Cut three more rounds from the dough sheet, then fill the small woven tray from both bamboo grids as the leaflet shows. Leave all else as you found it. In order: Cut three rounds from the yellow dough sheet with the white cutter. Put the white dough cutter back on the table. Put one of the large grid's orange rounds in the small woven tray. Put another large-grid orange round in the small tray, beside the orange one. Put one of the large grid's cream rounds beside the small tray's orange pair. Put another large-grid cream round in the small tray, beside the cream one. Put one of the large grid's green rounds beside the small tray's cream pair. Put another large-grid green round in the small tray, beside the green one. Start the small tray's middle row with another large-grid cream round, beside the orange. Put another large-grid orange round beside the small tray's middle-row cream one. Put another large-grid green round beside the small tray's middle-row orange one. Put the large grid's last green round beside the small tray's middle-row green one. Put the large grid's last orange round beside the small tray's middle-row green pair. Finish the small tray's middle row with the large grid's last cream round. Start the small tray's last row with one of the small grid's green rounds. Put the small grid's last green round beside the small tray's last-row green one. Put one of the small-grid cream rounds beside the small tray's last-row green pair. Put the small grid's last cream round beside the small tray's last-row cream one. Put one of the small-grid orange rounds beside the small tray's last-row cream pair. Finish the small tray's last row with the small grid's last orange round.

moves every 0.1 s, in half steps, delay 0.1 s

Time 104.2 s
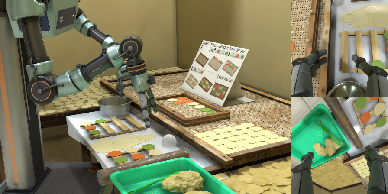C516 R499606573520598498511500599126t500425646i512574647m488574647e415581579 L474630725524587456405511471062t500540645i512461646m488461647e403532780

L411514482500538500500
L408522480500536500500
L406530479500536500500
L411540482500534500500
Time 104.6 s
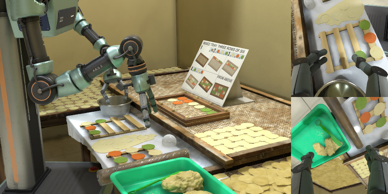C516 R499606573520598498511500599126t500425646i512574647m488574647e415581579 L454635721511587451401511498062t500540645i512461646m488461647e395532778

L427550487499528502500
L447558489499522502500
L472556493500514500500
L488544498500508500500
